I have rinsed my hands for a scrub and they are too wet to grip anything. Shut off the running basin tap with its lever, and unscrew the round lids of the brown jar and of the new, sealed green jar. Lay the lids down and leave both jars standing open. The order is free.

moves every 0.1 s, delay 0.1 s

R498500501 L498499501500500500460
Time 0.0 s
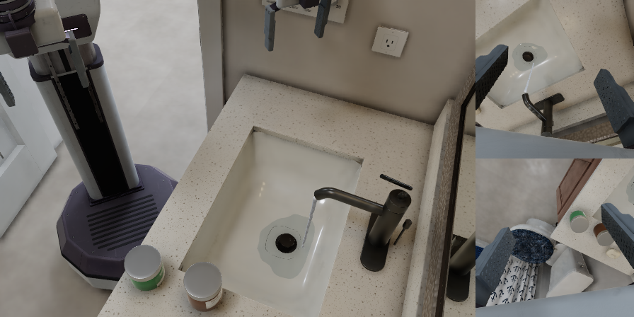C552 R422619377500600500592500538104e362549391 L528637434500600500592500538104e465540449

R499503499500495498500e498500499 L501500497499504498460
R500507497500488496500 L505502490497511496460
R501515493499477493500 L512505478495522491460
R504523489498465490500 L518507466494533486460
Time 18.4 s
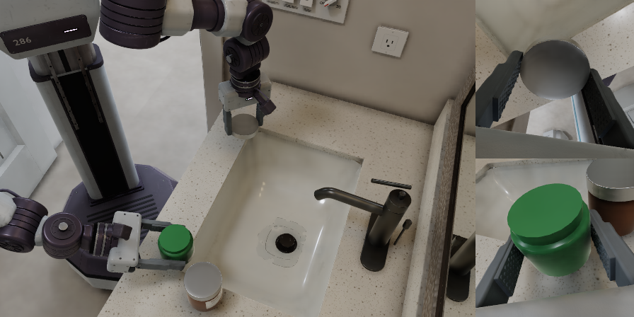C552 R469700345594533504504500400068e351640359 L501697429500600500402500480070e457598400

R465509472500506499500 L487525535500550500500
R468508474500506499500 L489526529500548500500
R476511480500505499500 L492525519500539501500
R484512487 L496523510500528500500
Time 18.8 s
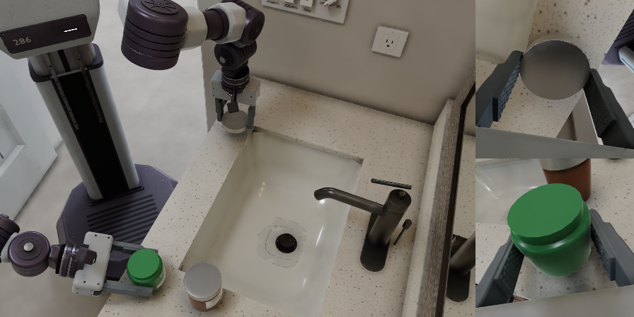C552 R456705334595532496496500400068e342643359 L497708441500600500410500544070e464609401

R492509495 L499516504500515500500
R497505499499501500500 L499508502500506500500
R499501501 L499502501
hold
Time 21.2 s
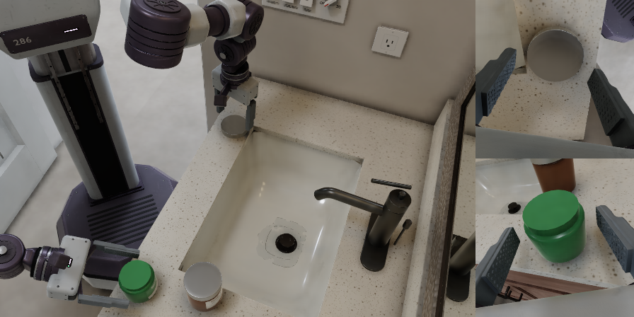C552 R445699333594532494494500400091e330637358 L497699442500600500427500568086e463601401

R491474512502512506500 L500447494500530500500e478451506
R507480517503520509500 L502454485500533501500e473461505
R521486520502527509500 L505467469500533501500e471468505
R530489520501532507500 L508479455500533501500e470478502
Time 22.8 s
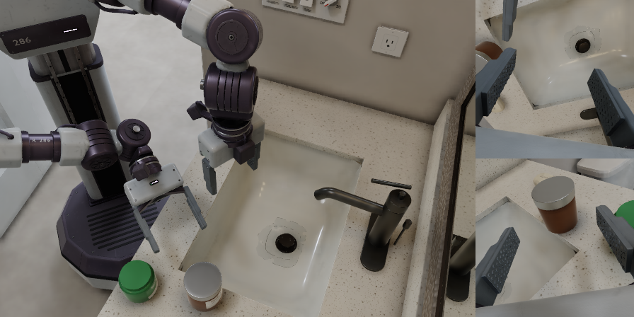C552 R471691348548531418414500449091e378643369 L494667363500600501587499550086e451581404

L491495462499522501500
L494495476499515500500
L496497489
L498499499499502500500
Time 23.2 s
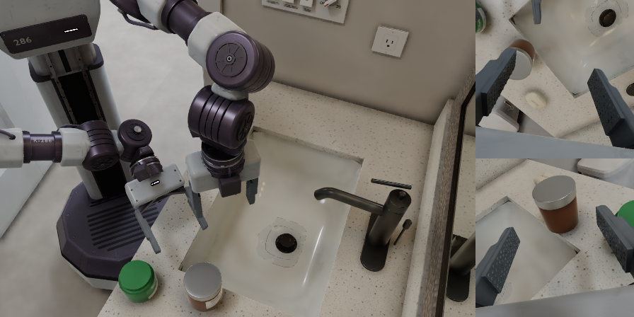C552 R471691348548531418414500449091e378643369 L492665350500600501596500528086e461586405

hold
hold
L498500502
hold
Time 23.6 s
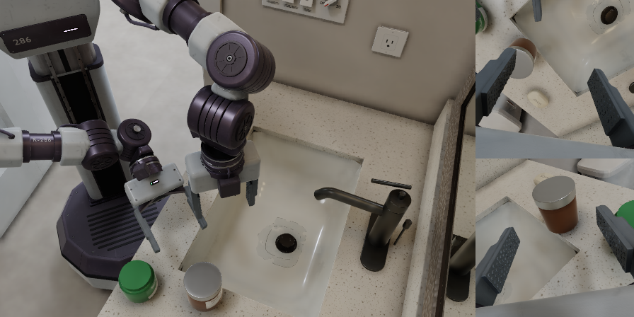C552 R471691348548531418414500449091e378642369 L492665350500600501596500528086e461586405

R499500500
hold
hold
R499499501
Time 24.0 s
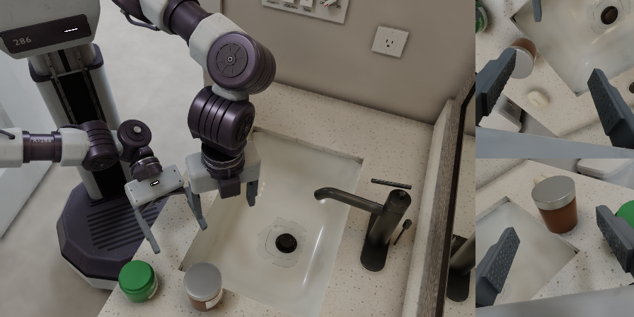C552 R471691347548531418414500449091e378643369 L492665350500600501596500528086e461586405

hold
hold
R501502497500500500493 L498499502500501500500
R504505492
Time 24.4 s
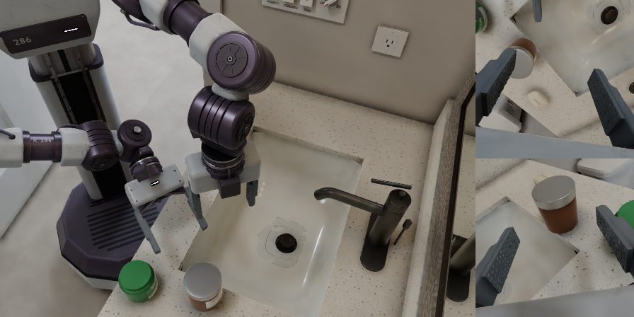C552 R471691347548531418414500449091e379643369 L492665350500600501596500527086e461586405

R509511484 L498500503500502500500
R512515478 L497500503499503500500
R514518475 L497500503499504500500
R514518475499499499500 L497499503500504500500
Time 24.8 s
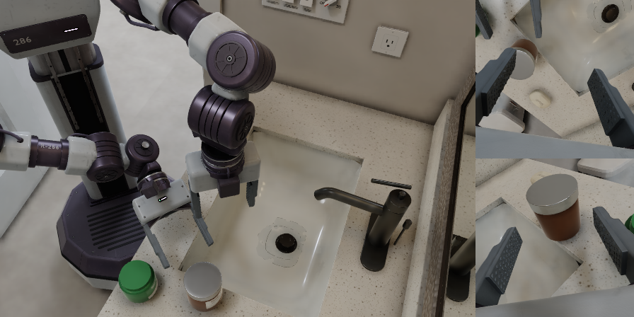C552 R476697338548531418414499449084e382645372 L492665351500600500597501524086e460586404

R514518475 L497499503500504500500
R513516476 L498500503500504500500
R511512480 L497500503500503500500
R508509484 L497499503500503499500
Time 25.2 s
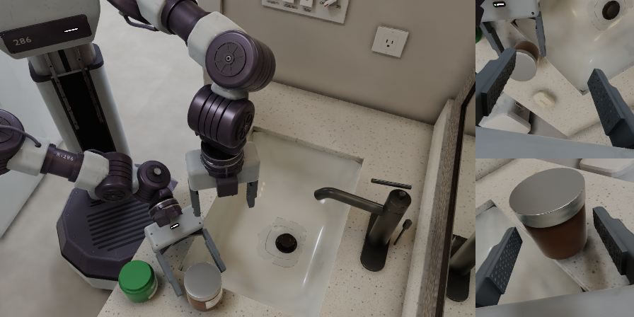C552 R482705328549530418414500449084e388648377 L492666351499600500598501519086e460586404

R505505490
R502503494 L497499502500502500500
hold
hold
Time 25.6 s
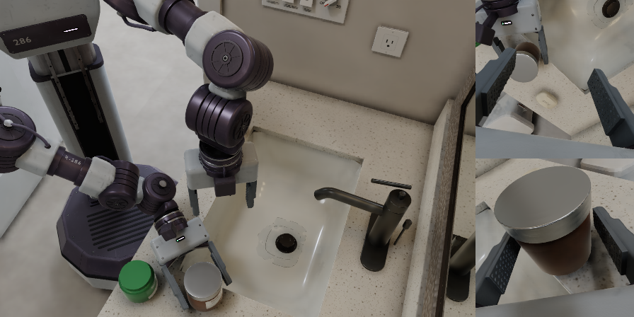C552 R484706324549530418414500449084e390650380 L492665351500600500599500516086e460587404

hold
hold
hold
hold
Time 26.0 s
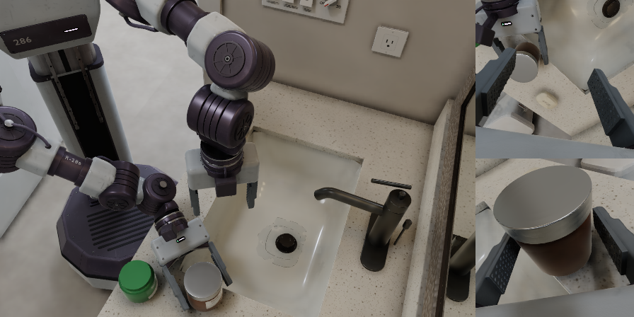C552 R484706324549530418414500449084e390650379 L492665351500600500599500516086e460587404

R499498501 L497500503
L496500504
hold
R498498501
